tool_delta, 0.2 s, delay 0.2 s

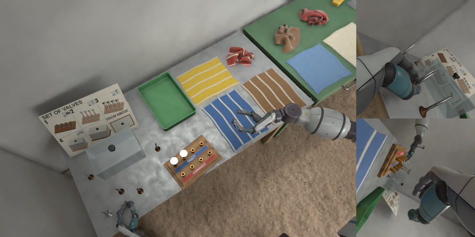R 234 1093 502, -90 1 44, -44 0 -90, 41, tips 21 27 153, 30 88 155, 6 89 154. L -328 1227 97, -5 11 99, 100 0 5, 3, tips 22 -44 153, 30 -68 155, 6 -68 155. Base. Camera 1268, -6 91 42, 100 6 0

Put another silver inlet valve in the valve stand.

R500500500500500500501t500500500 L521500498500500500497t501490497i499507498m500503499
